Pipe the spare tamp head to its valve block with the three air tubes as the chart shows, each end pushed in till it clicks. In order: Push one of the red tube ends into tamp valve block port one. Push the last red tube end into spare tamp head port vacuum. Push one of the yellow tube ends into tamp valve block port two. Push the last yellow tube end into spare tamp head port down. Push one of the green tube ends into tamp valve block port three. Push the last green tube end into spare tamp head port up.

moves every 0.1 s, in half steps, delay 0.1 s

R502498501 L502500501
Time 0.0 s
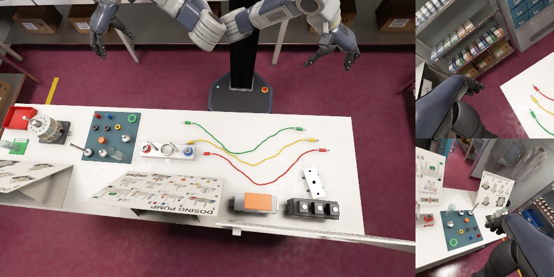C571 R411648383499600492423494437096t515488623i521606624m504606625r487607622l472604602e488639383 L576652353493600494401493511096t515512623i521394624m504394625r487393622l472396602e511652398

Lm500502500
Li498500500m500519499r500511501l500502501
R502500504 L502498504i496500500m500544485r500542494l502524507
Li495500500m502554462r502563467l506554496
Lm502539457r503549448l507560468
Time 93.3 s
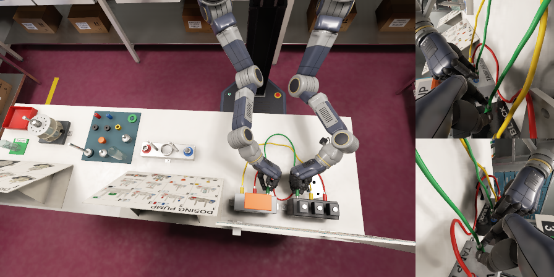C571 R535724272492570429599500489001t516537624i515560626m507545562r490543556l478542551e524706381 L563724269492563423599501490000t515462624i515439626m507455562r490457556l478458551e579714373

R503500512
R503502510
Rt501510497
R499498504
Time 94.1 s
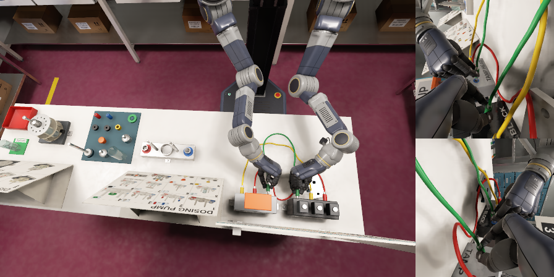C571 R536725274492570429599500489001t515537624i515560626m507545562r490543556l478542551e525708383 L563724269492563423599501490000t515462624i515439626m507455562r490457556l478458551e579714373

R495496493
R496498492
R498498496
hold
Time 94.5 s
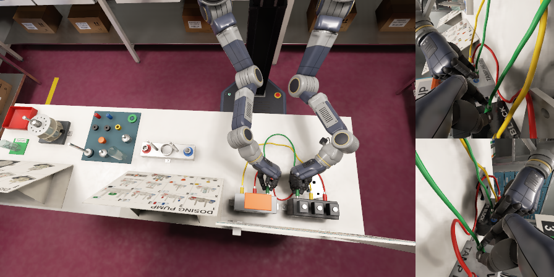C571 R535724272492570429599500489001t515537624i515560626m507545562r490543556l478542551e524707382 L563724269492563423599501490000t515462624i515439626m507455562r490457556l478458551e579714373

hold
hold
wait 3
R498498496t501515495i502485495m500499501 L500498497t502484494i502515495m500500501
R496498492t502518493i503482493 L499496492t503481493i503518494
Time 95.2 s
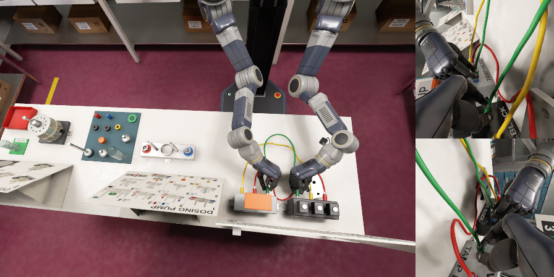C571 R535724272492570429599500489001t515537624i515560626m507545562r490543556l478542551e524707381 L563724269492563423599501490000t515462624i515439626m507455562r490457556l478458551e579714373

R496498489t502520492i504480492 L500496487t503479492i504520493
R494500488t502523490i504476490e498484486 L502500484t503476490i504524490
R492500484t502526488i504473488 L502502484t503473488i504528488
R494502485t503529486i502469485 L500502484t503470485i500532484m500500499
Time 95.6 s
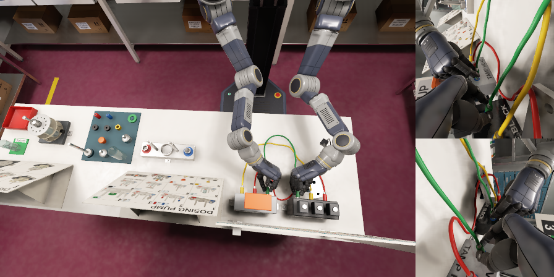C571 R535724271493570429599500490000t516538624i519560626m507544563r490543556l478542551e524705380 L564724267492563423599501490000t516461624i522439626m507455563r490457556l478458551e579712371

R492502484t503532484i501466482 L501504483498500499500t504467483i498535481
R490502477t504534481i504463479m500501500 L501504476t506465481i504538479
R489502476i506463479 L504502472t507465481
R487502477 L506502477
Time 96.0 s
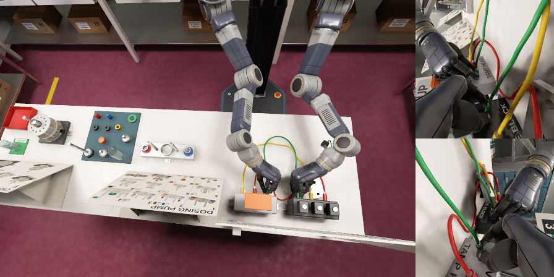C571 R535724270493570429600500490000t516539623i517560626m507545563r490543556l478542551e523703378 L563724266491563423599501489000t514460624i517439626m507455562r490457556l478458551e580711370

Rt505533482 L505502478t505465481
R488502483
hold
hold
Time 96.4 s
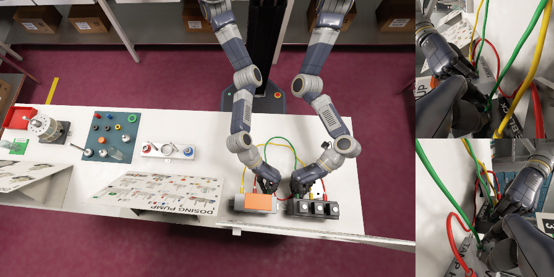C571 R534724269493570429600500491000t516539623i516561626m507545563r490543556l478542551e522702377 L563724265491564423599501489000t515460624i517439626m507455562r490457556l478458551e580710369

R492502491 L503502490
R494502501t503525488i505470486 L503504500t504473487i505530486
R494502501t501509497i502489497 L503502500t501490497i501511497
Rt501499500i500501500 Lt501501500i501499500
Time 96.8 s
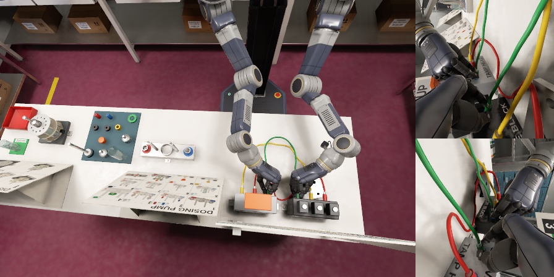C571 R535724269493570429600500490000t516539623i516561626m507545563r490543556l478542551e523703378 L563724266491563423599501489000t514460624i516439626m507455562r490457556l478458551e580711370

Rt501498500i500502500 Lt502502500i501498500
Rt500497500i499502500 Lt501503500i500498500
Rt500496500i499502499 Lt501504500i500497500
R498498503500500500500t499492501i499504499m500498503r500498503l500498503 Lt500509500i499496499m500501505r500502503l500500503
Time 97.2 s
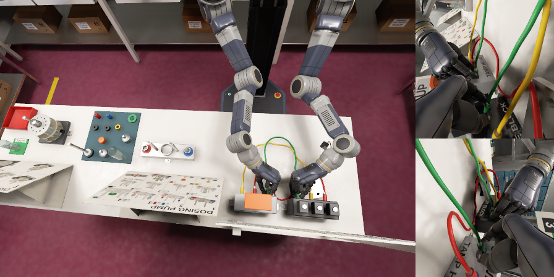C571 R534724268493570429599500489003t516537623i516565627m507545563r490543556l478542551e523704378 L563725265492563423599501490003t515462624i516435626m507455562r490457556l478458551e580712370

Ri499503499m500499504r500499503l500499503 Lt500510501i499496499m500501506r500503504l500501503
R499498504t499495501m499498507r500498506l501498505 Lt500506500i499499499m499500506r500502506l501502506
Ri500498499m499500506r500499504l500499503 Lt500502500i499503500m499500506
R499496504i500497500 L499496504i500503500m500500505l500500503
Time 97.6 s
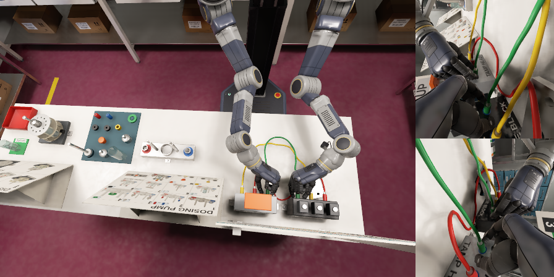C571 R534724269493570429599500489011t515529624i515568626m507543568r490542560l478540554e523704378 L564725265492563423599501490013t515472624i515431625m507456568r490460561l478460555e580712371

R502478514t500499500m500501503r500500502l500500502 L500478516m500501503r500500502l500500502
R502458530t500499500i500499500r500500502 L505458529t500501500m500500502r500500502
R495446552498502499500m500500502r500500502l501500502 L517446549500498500500r500500502
R483442570497504500500t500498500i500501500m500500502r500500502e522522530 L531444565500496500500t500502500i499499500r500500502l500500501e494516518
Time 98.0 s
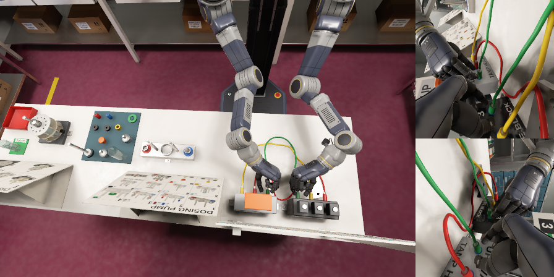C571 R534720272493570429599500490012t515528625i515566626m506544572r490541563l478540557e524704380 L564720268492563423600501490012t515472624i515433625m506457573r490460564l478460559e579713372

R475450580496506502500l501500501e520528536 L540450572498494499500e495520522
R470456583496508502500t500498500i500502500l500500501e513530538 L547456573498492499500i500499500m500500501e503522522
R467460584497508500500i500501500r500499501e507530536 L549460574500492500500e508520519
R467462584496508499500t500499500i500501500e505526532 L550460575500492500500t500502500i500499500e509516515
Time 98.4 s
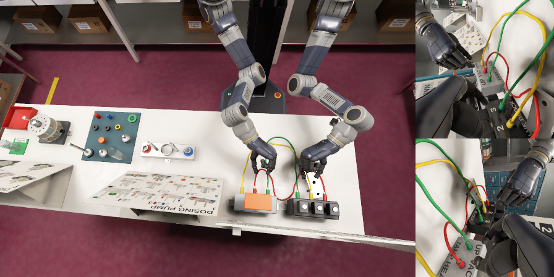C571 R529709288489567427599500485014t515526625i515568626m506544574r490541565l479540559e528711388 L573709283496562422600500495015t515474624i515432625m506457574r490460566l478461560e579717377

R467462584494508501500e504522531 L550460575500492500500e509512512
R469460585496508502500t500498500i499502500 L550460575500492500500i500498500e509506505
R468460586496508502500 L550460575500492500500e510504500
R467462584496508502500t500498500i500502500 L552462574500494500500t501502500e512500494
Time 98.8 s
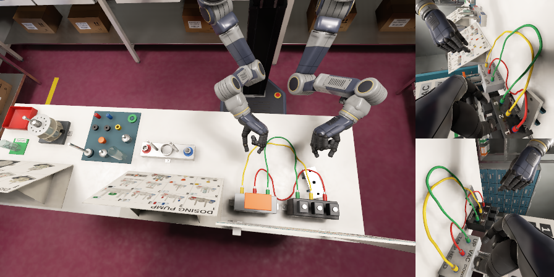C571 R521700306485564425598499480016t515525625i515569626m506544574r490540566l478540559e529716395 L583700300500561421600500501017t514476624i515431626m506457574r490460566l478461560e581721380

R471464576497508500500 L548464568500494500500e520498490
R474468569497508500500 L541466561500494500500i499499500e535502492
R478474557499506502500 L533474549500494500500i500499500e547508496
R483480540499504502500 L526480535e554512502
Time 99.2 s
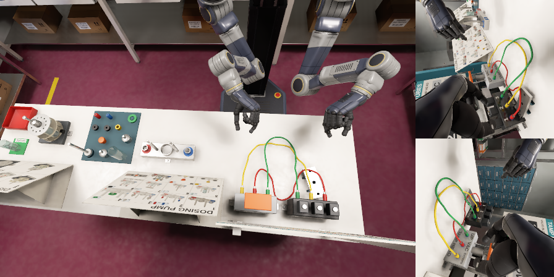C571 R515692323480561423597499474019t515523624i515570626m506544574r490540566l478540559e529718399 L593692315504560420600500506019t515477624i515430626m506457574r490460566l478460560e586721379

R491490521 L514490521e539508502
R497496508
L499500502500500500500
L497498500
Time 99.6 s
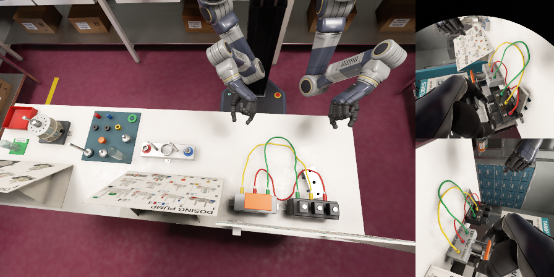C571 R513689328478560423596500472019t515523624i515571626m506544574r490540566l478540559e529718398 L597690320505560420600501507020t515477624i515429626m506457574r490460566l478460560e593722379

hold
hold
hold
hold
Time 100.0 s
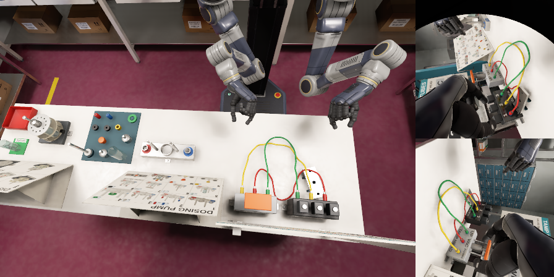C571 R513689328478560423596500472019t515523624i515571626m506544574r490540566l478540559e529718398 L597690319505560420600501507020t515477624i515429626m506457574r490460566l478460560e593722379

hold
hold
hold
hold
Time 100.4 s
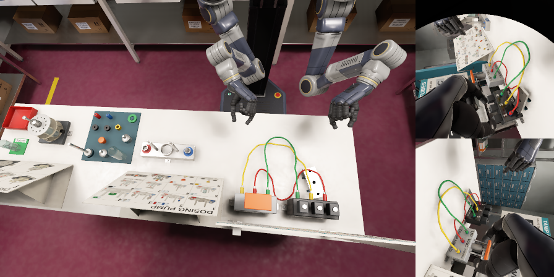C571 R513689328478560423596500472019t515523624i515571626m506544574r490540566l478540559e529718398 L597690319505560420600501507020t515477624i515429626m506457574r490460566l478460560e593722379

hold
hold
hold
hold
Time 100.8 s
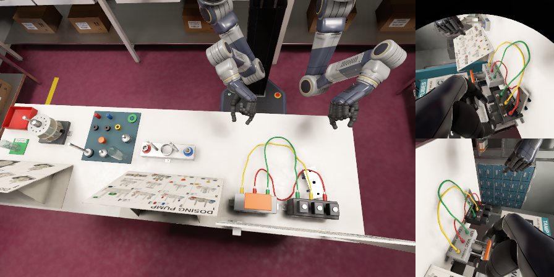C571 R513689328478560423596500472019t515523624i515571626m506544574r490540566l478540559e529718398 L597690319505560420600501507020t515477624i515429626m506457574r490460566l478460560e593722379

done
